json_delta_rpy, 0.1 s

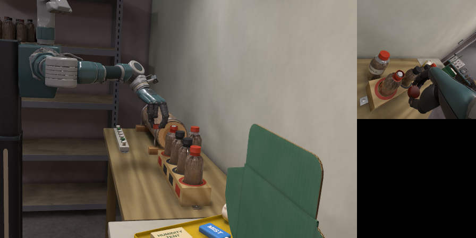R 478 -400 177, 8 -14 -99, 58 -79 17, 28, tips 15 24 124, 24 67 125, 7 67 125, -10 42 56, -22 42 51. Base. Camera 201 -1799 489, 24 95 -20, 97 -23 7

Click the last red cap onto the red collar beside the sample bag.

{"arm": {"position": {"x": 13.1, "y": 4.2, "z": 10.2}, "rotation": {"roll": -0.7, "pitch": -0.6, "yaw": -0.4}, "grip": 0.14}}
